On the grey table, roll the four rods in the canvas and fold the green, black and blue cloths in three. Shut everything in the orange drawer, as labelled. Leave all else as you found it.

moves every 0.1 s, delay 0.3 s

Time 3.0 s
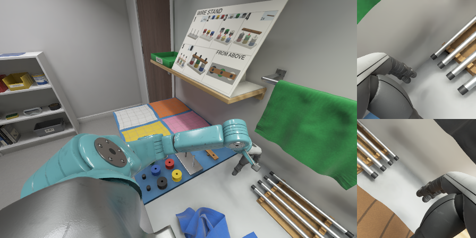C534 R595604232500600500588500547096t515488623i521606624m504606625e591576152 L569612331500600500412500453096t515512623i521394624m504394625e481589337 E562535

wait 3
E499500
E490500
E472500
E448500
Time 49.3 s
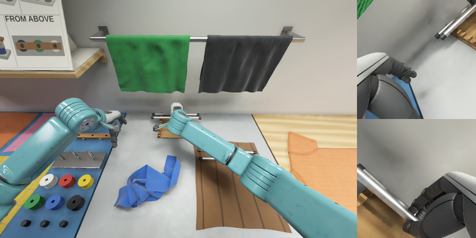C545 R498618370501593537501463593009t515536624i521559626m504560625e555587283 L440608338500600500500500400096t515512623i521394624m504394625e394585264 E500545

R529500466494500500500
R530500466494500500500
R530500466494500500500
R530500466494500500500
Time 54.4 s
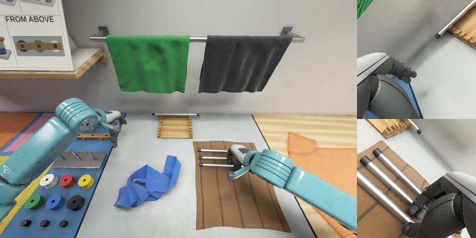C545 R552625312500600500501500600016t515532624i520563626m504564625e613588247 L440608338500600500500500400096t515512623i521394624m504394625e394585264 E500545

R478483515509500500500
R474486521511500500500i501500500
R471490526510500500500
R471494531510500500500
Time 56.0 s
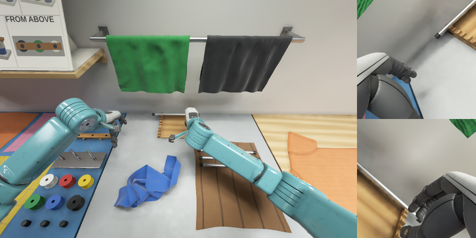C545 R511614361501589545501455589024t515527624i521566626m504567625e573594275 L440608338500600500500500400096t515512623i521394624m504394625e394585264 E500545

R482508525506499501500
R487511519
R491513513501500500500e484490507
R494513510e489490508
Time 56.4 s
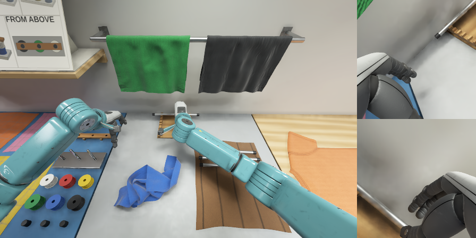C545 R501616375501583555501445583024t515527624i521566626m504567625e558590281 L440608338500600500500500400096t515512623i521394624m504394625e394585264 E500545

R498512508e492492506
R499511506e494494504
R500508505e495494503
R500505503
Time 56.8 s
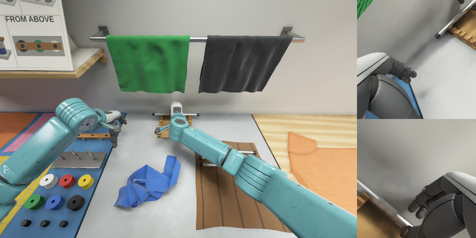C545 R497621381501582557501443582024t515527624i521566626m504567625e551586284 L440608338500600500500500400096t515512623i521394624m504394625e394585264 E500545

hold
Rt500499500
Rt500498500
Rt500502500i500496499m500497500
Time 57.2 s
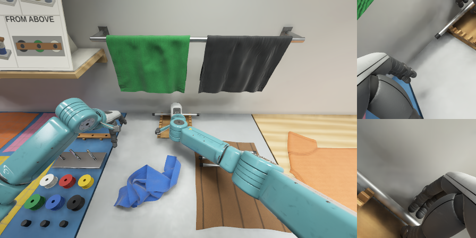C545 R497623383501582557501443582024t515528624i521566626m504567625e548584285 L440608339500600500500500400096t515512623i521394624m504394625e394585264 E500545

Rt500504500i500493499m500495500
Ri500494500
Rt500503500i500496500m500495500
Rt500503500i500496500m500495500
Rt500503500i500501500m500495500
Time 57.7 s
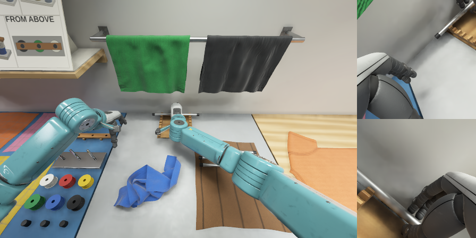C545 R497624382501582557501443582017t515531624i521562625m504564625e548584285 L440608338500600500500500400096t515512623i521394624m504394625e394585264 E500545

Rt500499500i500499500m500499500
Rt500506498i499495498m501498499
Rt501514495i499490496m501496497
Rt502519493i499487495m501494497
Ri499489496
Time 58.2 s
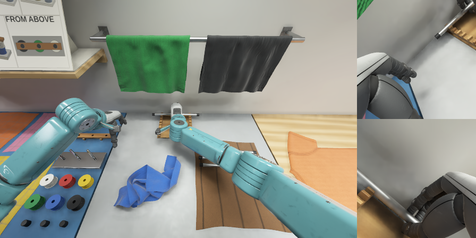C545 R497624382501582557501443582013t515532624i522560626m504560626e548584285 L440608338500600500500500400096t515512623i521394624m504394625e394585264 E500545

Ri499489496
hold
hold
R500493499501500500500e506497503
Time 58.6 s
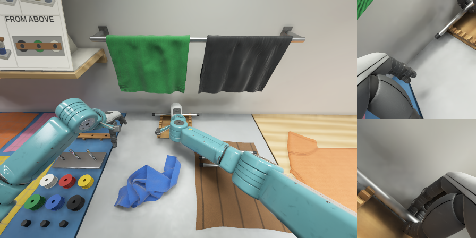C545 R497624382501582557501443582009t515534623i521558625m505559625e548584285 L440608338500600500500500400096t515512623i521394624m504394625e394585264 E500545

R500487497e511495505
R503485494e515498503
R506487490e518502500
R512490485498500500500
R518492480495500500500
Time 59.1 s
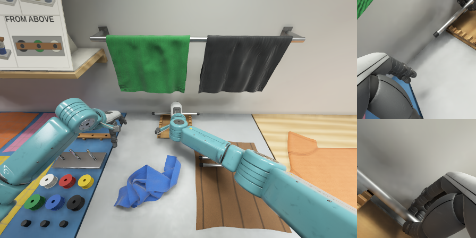C545 R497621382500582558501442582009t515535623i521558625m505559625e551583286 L440608338500600500500500400096t515512623i521394624m504394625e394585263 E500545

R524494474493500500500
R529496469493500500500
R532497467493500500500
R533498466492500500500
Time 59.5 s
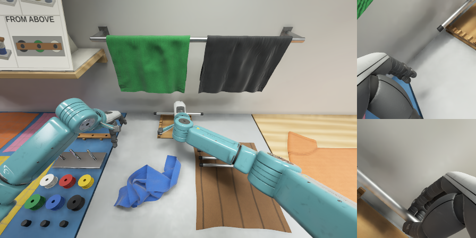C545 R502616375500584555501445584009t515535623i521558625m505559625e561585285 L440608338500600500500500400096t515512623i521394624m504394625e394585263 E500545

R532498466491500500500
R532497466492500500500
R533498466492500500500
R533498466492501500500
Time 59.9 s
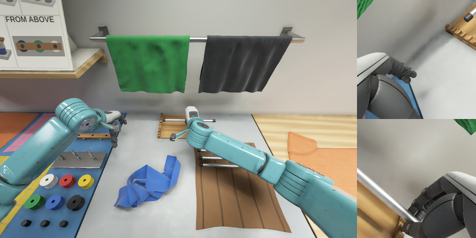C545 R515615361500589546501454589009t515535623i521558625m505559625e578588280 L440608338500600500500500400096t515512623i521394624m504394625e394585263 E500545

R533498467492501500500
R532498467492500500500e534490483
R531499467491500500500
R529500467491500499500
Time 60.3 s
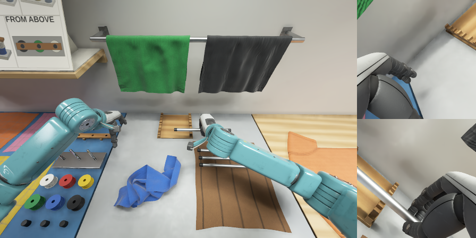C545 R528614346500594535501465594009t515535623i521558625m505559625e593588272 L440608338500600500500500400096t515512623i521394624m504394625e394585263 E500545

R524502468492500500500
R520504468493500500500
R516507469493501500500
R513508470493501500500
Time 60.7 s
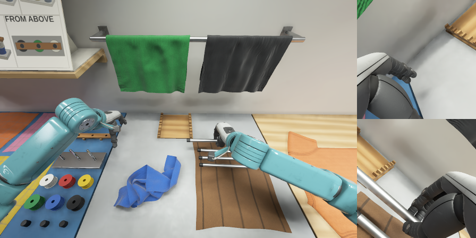C545 R541614331500597524501476597009t515535623i521558625m505559625e607584263 L440608338500600500500500400096t515512623i521394624m504394625e394585263 E500545

R511509472493500500500e513490487
R509509475493500500500
R507510480494500500500
R505511485495500500500
